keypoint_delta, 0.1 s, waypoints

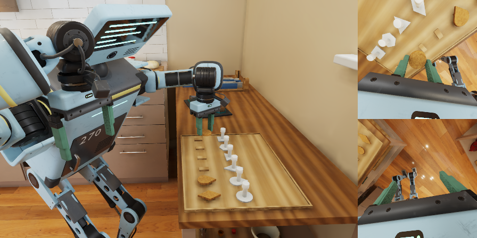R -199 253 469, 0 100 0, -50 0 -87, 110. L 91 422 853, 1 100 0, -82 0 -58, 43. Base. Camera 549, -1 40 92, 100 2 0

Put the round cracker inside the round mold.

R501501500 L510500550506500500494500500 B501500500
